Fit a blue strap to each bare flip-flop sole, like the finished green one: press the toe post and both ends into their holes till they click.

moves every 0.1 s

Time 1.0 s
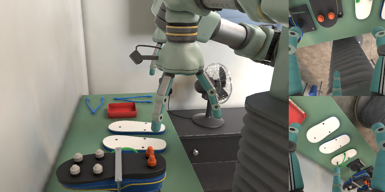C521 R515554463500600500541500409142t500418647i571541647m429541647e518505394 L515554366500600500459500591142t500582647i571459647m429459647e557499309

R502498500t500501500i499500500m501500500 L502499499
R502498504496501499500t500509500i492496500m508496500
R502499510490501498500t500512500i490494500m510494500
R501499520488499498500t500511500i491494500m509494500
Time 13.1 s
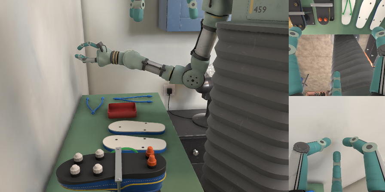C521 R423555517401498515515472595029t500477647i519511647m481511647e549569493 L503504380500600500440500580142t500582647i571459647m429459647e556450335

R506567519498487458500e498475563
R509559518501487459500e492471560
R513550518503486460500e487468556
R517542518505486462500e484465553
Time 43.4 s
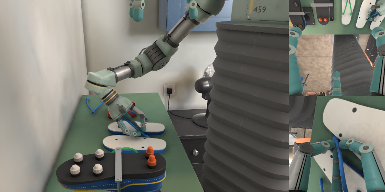C521 R492610445565575488426566513012t500486645i512507645m489506645e509550494 L503504380500600500440500580142t500582647i571459647m429459647e556450335

Rt500501502i500500503m500500503
Ri499499502m501500502
Rt500498501i502501501m498501501
Rt500503499i495497498m505497498
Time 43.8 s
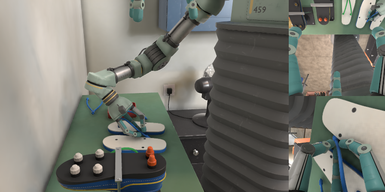C521 R492610444565575488426566513011t500486646i512507646m489506646e509550494 L502504380500600500440500580142t500582647i571459647m429459647e556450335

Rt500501500i499499500m501500500
hold
hold
R501498500m500501500
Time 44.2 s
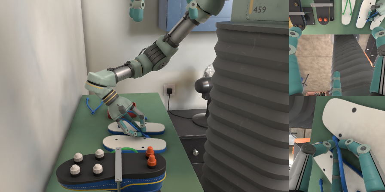C521 R492610444565575487426566513009t500487647i511506647m489506647e509550494 L503504380500600500440500580142t500582647i571459647m429459647e556450335

R501495500499500499500
R500492500498500497500
R499487501496500494500
R498483502494500491500
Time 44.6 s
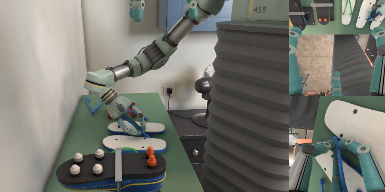C521 R492608444567573486428568512009t500487647i511506647m489506647e508550494 L503504380500600500440500580142t500582647i571459647m429459647e556450335

R498481503494499490500
R499481505494496490500
R504485508497490494500e482484498
R509491512499483498500e484484500
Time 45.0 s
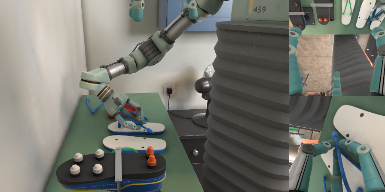C521 R492603446575565486435576504009t500487647i511506647m489507647e504546494 L502504380500600500440500580142t500582647i571459647m429459647e556450335

R512495515501478501500e485484502
R513497517501476503500e486486502
R512498518501476503500e488487502
R510498517501477503500e489487502
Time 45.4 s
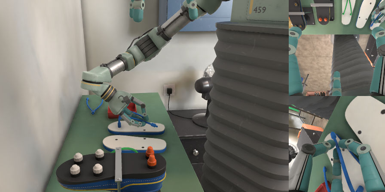C521 R495602452574567505434574489009t500487647i511506647m489507647e500541496 L503504380500600500440500580142t500582647i571459647m429459647e556450334

R508498515501481503500e491489500
R506499511501486503500m500499500e493492500
R506504507501492505500
R506509503501496508500
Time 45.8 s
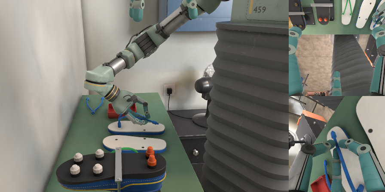C521 R496603455571569516434573480009t500487647i511506647m489506647e498538497 L502504380500600500440500580142t500582647i571459647m429459647e556450335

R505512500501498509500
R503511499501499509500t500496500i503502500m496502500
R502507499500500506500i504503500
R501503499t500496500
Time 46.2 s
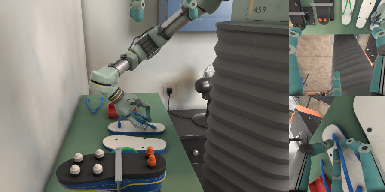C521 R497607455564575518428566480015t500484647i513508647m486507647e500540498 L503504380500600500440500580142t500582647i571459647m429459647e556450335

hold
Rm499501500
R504500501500500502500
R508501501499501504500
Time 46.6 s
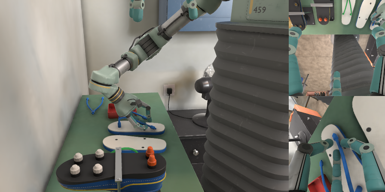C521 R497607455563576517427565480018t500483647i515509647m485508647e500541499 L502504380500600500440500580142t500582647i571459647m429459647e556450335

R511502502499502505500
R512502503499502506500
R509501502
hold
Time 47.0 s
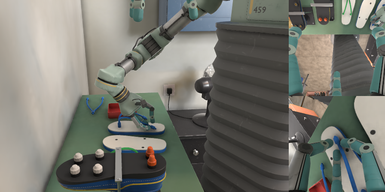C521 R500608456560579515424562480019t500483647i515509647m485508647e503541503 L503504380500600500440500580142t500582647i571459647m429459647e556450335

hold
hold
hold
R504501500
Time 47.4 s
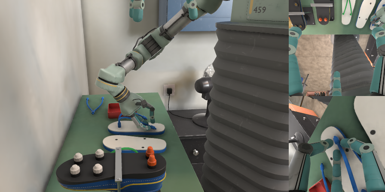C521 R500608456559579515423561480019t500483647i515509647m485508647e503541503 L502504380500600500440500580142t500582647i571459647m429459647e556450335

R506502499500499500500
R507504499500499499500
R508504498500498499500
R508504499
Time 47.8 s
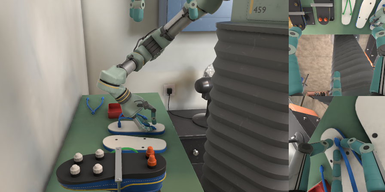C521 R501610456560579516424562479019t500483647i515509647m485508647e504542503 L503504380500600500440500580142t500582647i571459647m429459647e556450335

R508504499500498499500
R506503499
hold
hold
Rt500504500i497498500m504499500
